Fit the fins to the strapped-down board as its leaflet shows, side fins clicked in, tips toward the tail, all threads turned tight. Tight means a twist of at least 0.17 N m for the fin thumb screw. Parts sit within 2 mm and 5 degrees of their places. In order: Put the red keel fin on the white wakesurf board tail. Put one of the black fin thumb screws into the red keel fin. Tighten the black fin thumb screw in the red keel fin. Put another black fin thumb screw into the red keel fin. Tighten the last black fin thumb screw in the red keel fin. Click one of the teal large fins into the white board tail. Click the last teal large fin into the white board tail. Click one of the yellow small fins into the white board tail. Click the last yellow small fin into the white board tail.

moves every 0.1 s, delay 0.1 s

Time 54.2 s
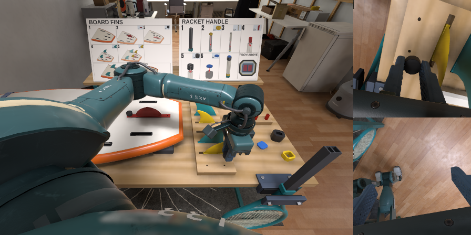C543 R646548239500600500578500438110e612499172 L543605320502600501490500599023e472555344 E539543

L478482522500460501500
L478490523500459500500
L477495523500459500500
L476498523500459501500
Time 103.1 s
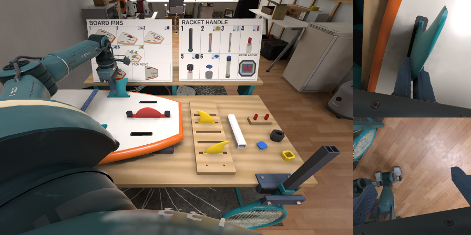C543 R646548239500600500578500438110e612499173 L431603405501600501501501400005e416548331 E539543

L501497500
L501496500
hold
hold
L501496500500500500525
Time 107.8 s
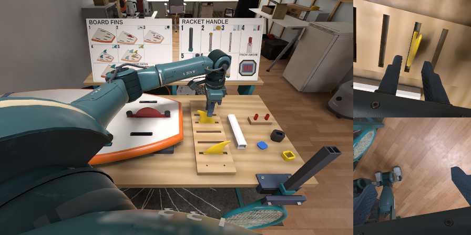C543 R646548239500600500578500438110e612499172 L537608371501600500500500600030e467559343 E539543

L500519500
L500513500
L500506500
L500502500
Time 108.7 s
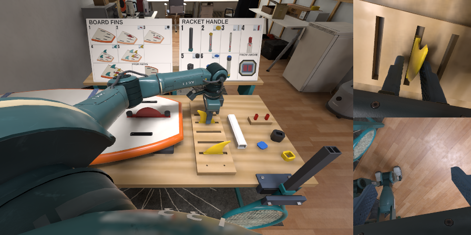C543 R646548239500600500578500438110e612499172 L537617371502600500500500600021e467563342 E539543

hold
hold
hold
hold
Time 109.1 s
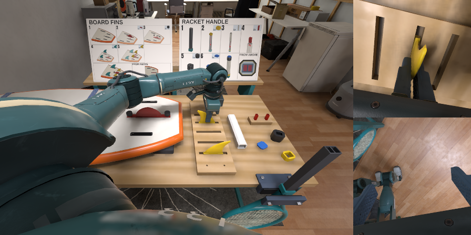C543 R646548239500600500578500438110e612499172 L537617371502600500500500600005e467563342 E539543

hold
L500490500
L499479501500499500500
L494467503500492500500
L488462504500484500500
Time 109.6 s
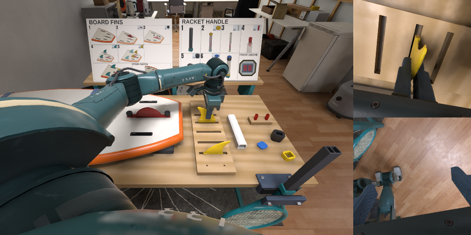C543 R646548239500600500578500438110e612499172 L536609371502600501495500600005e465559343 E539543

L480468506500473500500
L474479508499464500500
L470488510499460501500
L470494511500459501500
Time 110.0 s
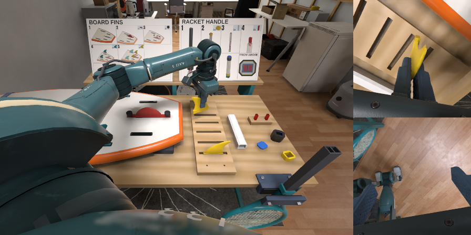C543 R646548239500600500578500438110e612499172 L527599374502600501454500589005e459556344 E539543

L471497510500459500500
L470497510500459500500
L470497510500459501500
L471497509500460501500
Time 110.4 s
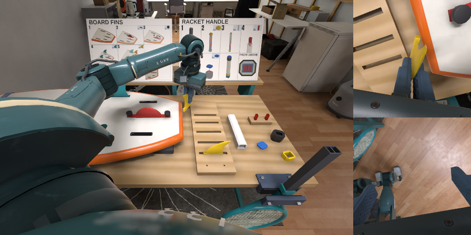C543 R646548239500600500578500438110e612499172 L514597378501600501411501545005e449556343 E539543

L470497510500460500500
L470497510500460500500
L470497509500460500500
L470497510501459501500
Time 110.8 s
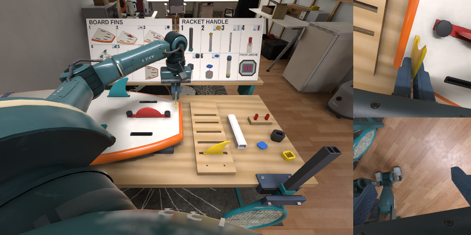C543 R646548239500600500578500438110e612499172 L501596383501600501401501485005e440555341 E539543

L471497510500460501500
L471497510500460500500
L470497510500459500500
L470497510500459500500
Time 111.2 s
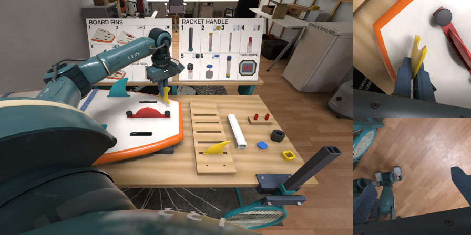C543 R646548239500600500578500438110e612499172 L488595387501600501428501431005e432554339 E539543

L470497510500459500500
L471498509500461501500
L475502508500466501500
L480508507501472500500
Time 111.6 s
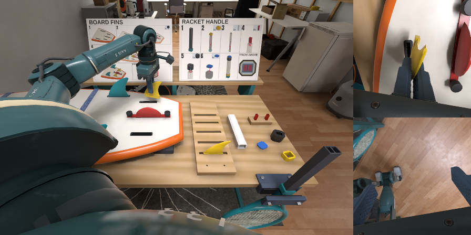C543 R646548239500600500578500438110e612499172 L475594391500600501480501402005e426552336 E539543

L488514504501483500500
L496515501
L500510500
hold
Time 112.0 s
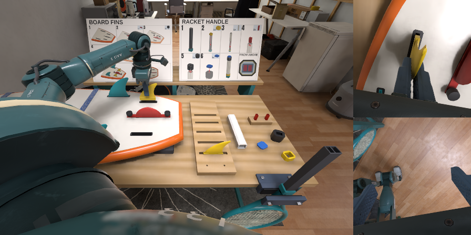C543 R646548239500600500578500438110e612499172 L471599393500600501501501400005e423552334 E539543

hold
hold
L500502500
L500504499
L500505499
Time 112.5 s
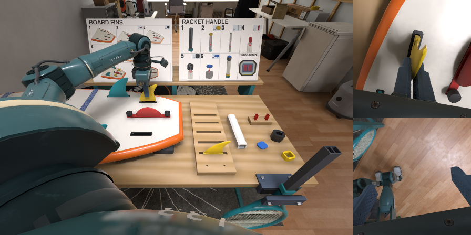C543 R646548239500600500578500438110e612499172 L471600393500600501501501400005e423553334 E539543

L500504500
L500504500
L500504500
L500505500
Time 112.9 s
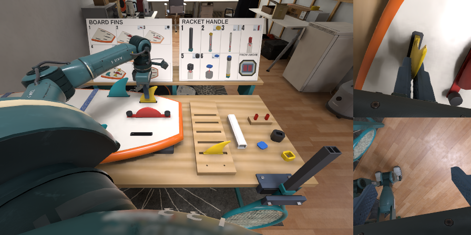C543 R646548239500600500578500438110e612499172 L471602393500600501501501400005e423553334 E539543

L500506500
hold
hold
hold
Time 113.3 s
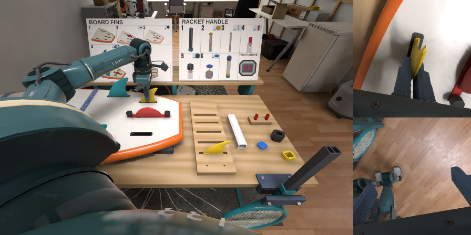C543 R646548239500600500578500438110e612499172 L471604393500600501501501400005e423554334 E539543

L500503500
L500506500
L500507500
L500506500
L500509500
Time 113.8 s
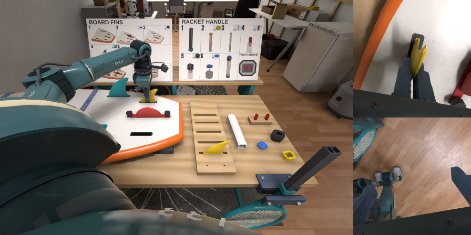C543 R646548239500600500578500438110e612499172 L471605393500600501501501400005e423554334 E539543

L500512500
L500515500
L500517500
L500517500
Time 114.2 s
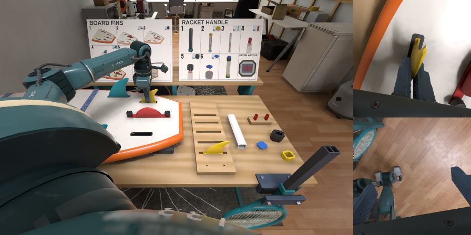C543 R646548239500600500578500438110e612499173 L471606393501600502501502400005e423554335 E539543

hold
hold
L500513500
L500509500
L500503500
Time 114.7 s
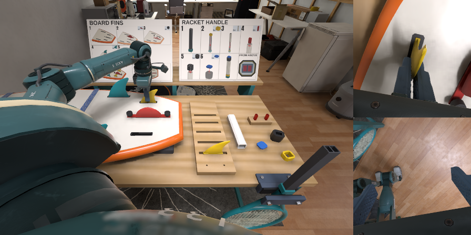C543 R646548239500600500578500438110e612499173 L471606393501600502501502400005e423554335 E539543

L500497500
L500496500
hold
hold
L500496500500500500525
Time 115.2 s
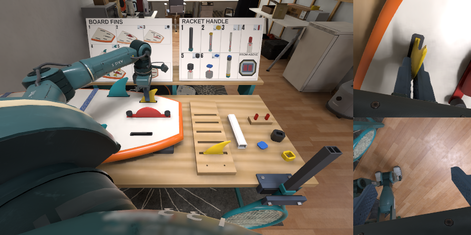C543 R646548239500600500578500438110e612499172 L471605392500600501501501400005e423554334 E539543

hold
hold
hold
hold
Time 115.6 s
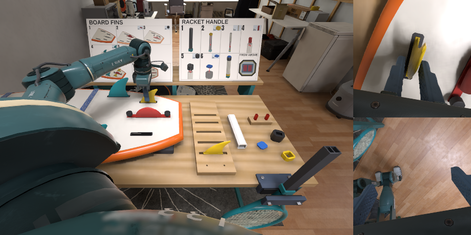C543 R646548239500600500578500438110e612499172 L471604393501600501501501400026e423554334 E539543

hold
hold
hold
L500491500
L501479500
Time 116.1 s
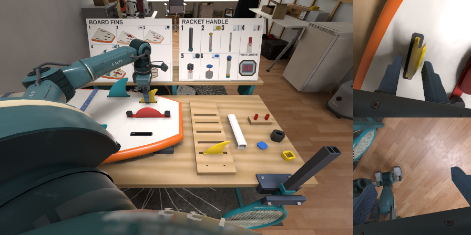C543 R646548239500600500578500438110e612499172 L471605393500600501501501400030e423554334 E539543

L502465499500502500500
L505459496500507500500e503488504
L515463487500519500500e504490504
L524475478499531501500e505496503
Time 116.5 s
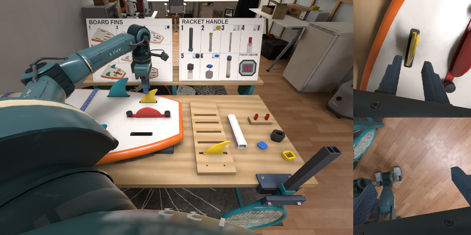C543 R646548239500600500578500438110e612499172 L472591392501600501496501400030e424550335 E539543

L529489474499538500500e505498503
L530500473499541500500e503502501
L530505471500542500500
L530507471500541500500
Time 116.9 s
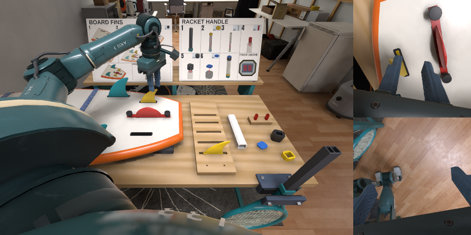C543 R646548239500600500578500438110e612499172 L485585379500600501438501421030e426550337 E539543

L531507472499541500500
L530506472499541500500
L530506472499541500500
L530506472499541500500
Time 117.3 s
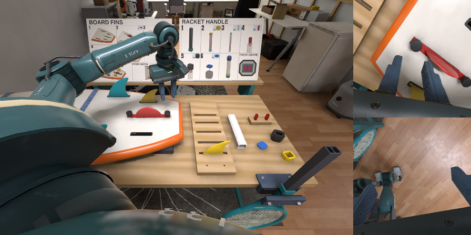C543 R646548239500600500578500438110e612499172 L497587368500600501406500466030e430552338 E539543

L530506472499541499500
L530506472500541499500
L530506472500541500500
L531506472500541500500e524498507
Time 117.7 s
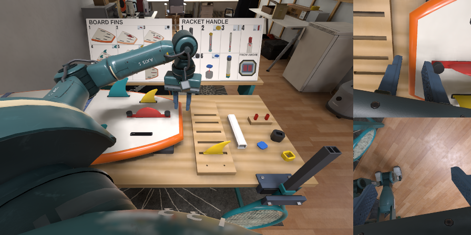C543 R646548239500600500578500438110e612499172 L510590356501600501404500527030e438555341 E539543

L531506472499541500500e525494507
L530505472499541500500
L530506472500541499500
L530506472500541499500
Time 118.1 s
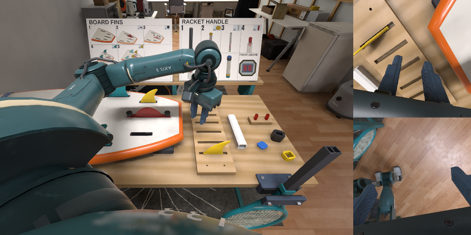C543 R646548239500600500578500438110e612499172 L525593342500600501445500584030e453555344 E539543

L528507473500538500500
L524509477500533500500
L515513486499521500500
L506515495499508500500
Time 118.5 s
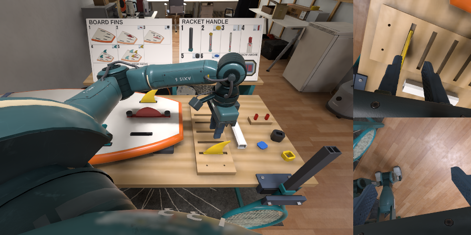C543 R646548239500600500578500438110e612499172 L536596332501600501492499600030e463557344 E539543

L501510499
L500504500500500499500
L500500500
hold
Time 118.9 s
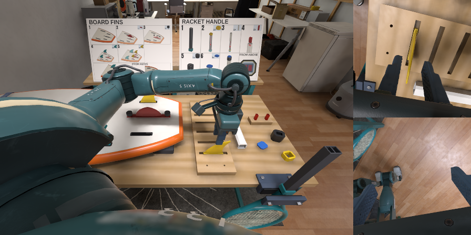C543 R646548239500600500578500438110e612499172 L537600330501600500499500600030e464559344 E539543

L500501500
L500506501
L500512501
L500520500
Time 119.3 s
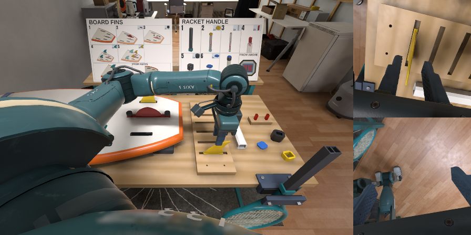C543 R646548239500600500578500438110e612499172 L537602331501600500499500600030e464559344 E539543

L500526500
L500527500
L500524500
L500519500
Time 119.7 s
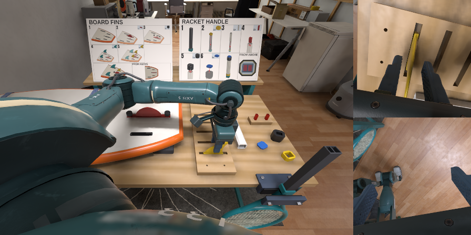C543 R646548239500600500578500438110e612499172 L537613331501600500499500600030e463563342 E539543

L500512500
L500506500
L500502500
hold
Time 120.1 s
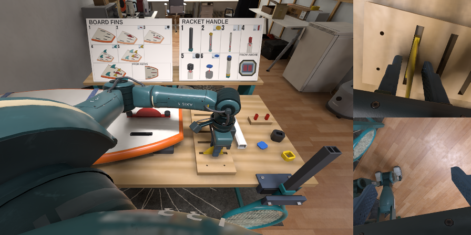C543 R646548239500600500578500438110e612499172 L537617331501600500499500600030e462566342 E539543

hold
L500500500500500500470
hold
hold
hold
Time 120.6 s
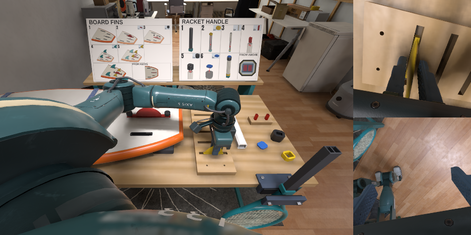C543 R646548239500600500578500438110e612499172 L537617331501600500499500600014e462566342 E539543

hold
hold
hold
hold
L500490500
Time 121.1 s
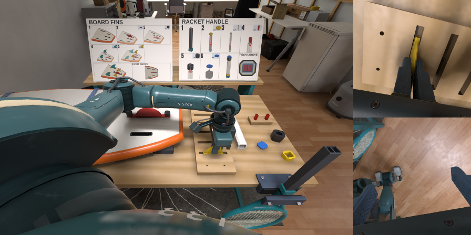C543 R646548239500600500578500438110e612499172 L537617331501600500499500600005e462566342 E539543

L499479500
L494467501
L486461503
L471467506
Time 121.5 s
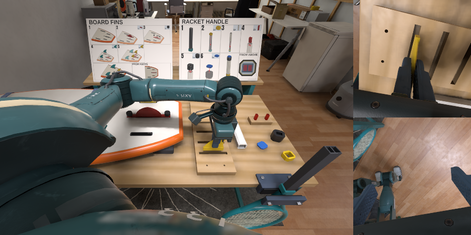C543 R646548239500600500578500438110e612499172 L535607331502600500499500600005e462562343 E539543

L458477508
L451487509
L449493510
L448495510
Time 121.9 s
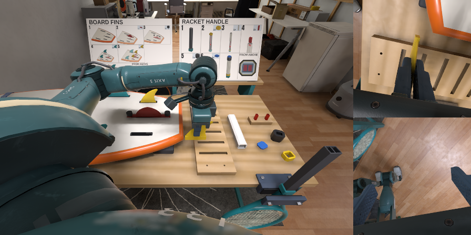C543 R646548239500600500578500438110e612499172 L517598335502600501499499600005e445556342 E539543

L448494510
L449494510
L449495510
L448495510
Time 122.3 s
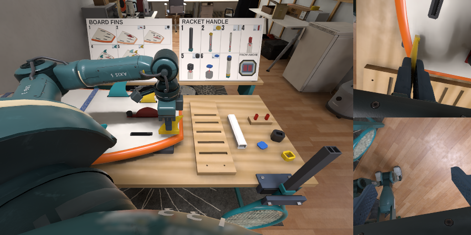C543 R646548239500600500578500438110e612499172 L494595339501600501499499600005e422549334 E539543

L450496509
L457500508
L467506506
L482513503
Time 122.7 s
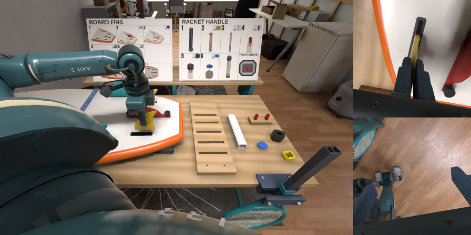C543 R646548239500600500578500438110e612499172 L474595343501600501499499600005e404539319 E539543

L494516501
L500511501
hold
hold
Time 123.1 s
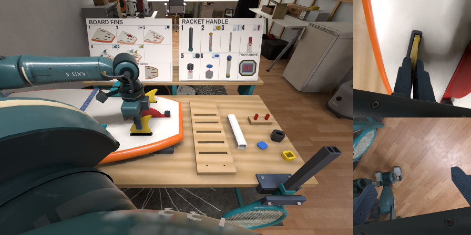C543 R646548239500600500578500438110e612499172 L471600343501600501499499600005e401537316 E539543

hold
L500502499
L500504499
L500504500
L500504500
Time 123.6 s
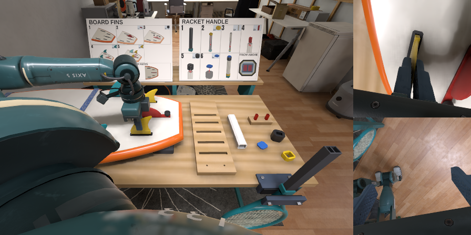C543 R646548239500600500578500438110e612499172 L471601343501600501499499600005e401537316 E539543

L500504500
L500504500
L500505500
L500506500
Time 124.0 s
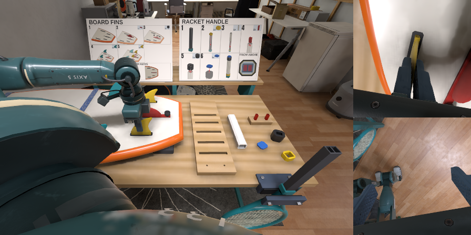C543 R646548239500600500578500438110e612499172 L471603343501600501499499600005e401537316 E539543

hold
hold
hold
L499503500
L500506500
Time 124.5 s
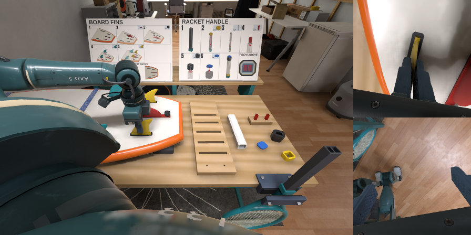C543 R646548239500600500578500438110e612499172 L471604343501600501499499600005e401538317 E539543

L500507500
L500507500
L500509500
L500511500
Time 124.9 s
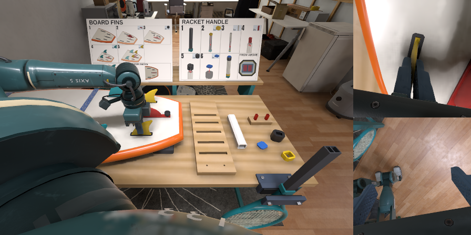C543 R646548239500600500578500438110e612499173 L471606344501600501499499600005e401538317 E539543

L500514500
L500516499
hold
hold
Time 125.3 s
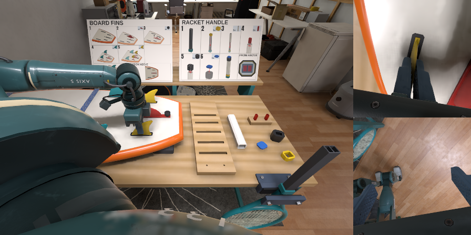C543 R646548239500600500578500438110e612499173 L471606344501600502499498600006e401538318 E539543

L500513499
L500508499
L500502500
L500497500
L500496500
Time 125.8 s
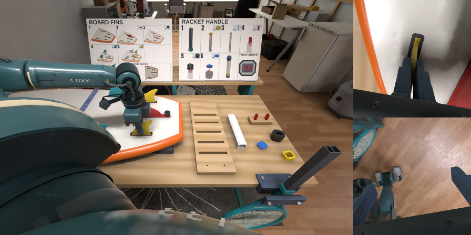C543 R646548239500600500578500438110e612499172 L471606343501600501499499600005e401538317 E539543

L500495500
hold
hold
L500495500500500500525
hold
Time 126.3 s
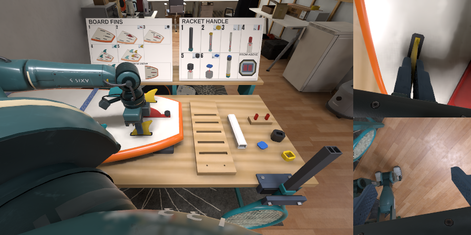C543 R646547239500600500578500438110e612499172 L471606343501600501499499600005e401538317 E539543

hold
hold
hold
L500501499
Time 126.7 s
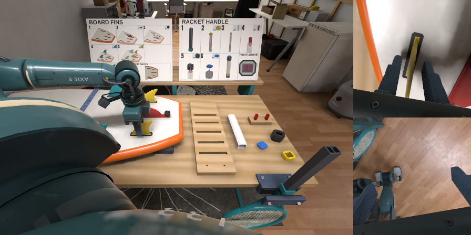C543 R646548239500600500578500438110e612499172 L471604343501600501499499600030e401537317 E539543

hold
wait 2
L500491500
L500480500
L500468500
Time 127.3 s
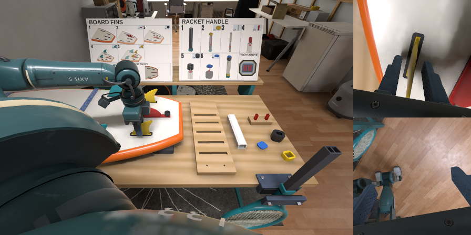C543 R646548239500600500578500438110e612499172 L471603343501600501499499600030e401537316 E539543

L502459500
L508454500
L515454501
L522460501
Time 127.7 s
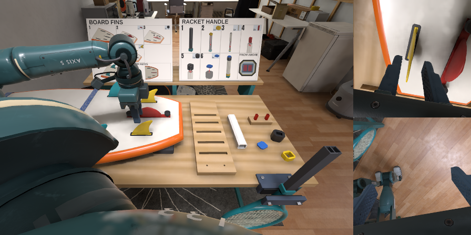C543 R646548239500600500578500438110e612499172 L472586343501600501499499600030e402537317 E539543

L526467501
Re500500500 L522477500e525506523
L515486500
L507493500
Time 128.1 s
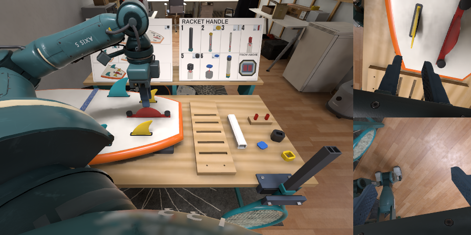C543 R646548239500600500578500438110e612499172 L482571343501600501499499600030e412541328 E539543

hold
hold
hold
hold
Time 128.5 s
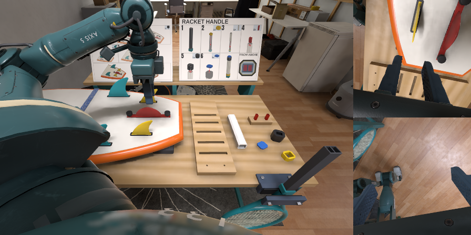C543 R646548239500600500578500438110e612499172 L484569343501600501499499600030e414542330 E539543

hold
hold
hold
hold
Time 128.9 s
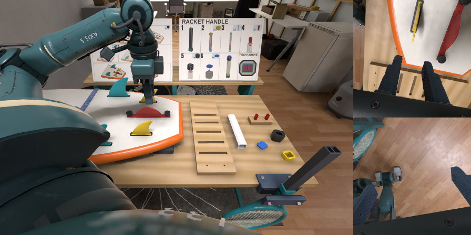C543 R646548239500600500578500438110e612499172 L484570343501600501499499600030e414542330 E539543

hold
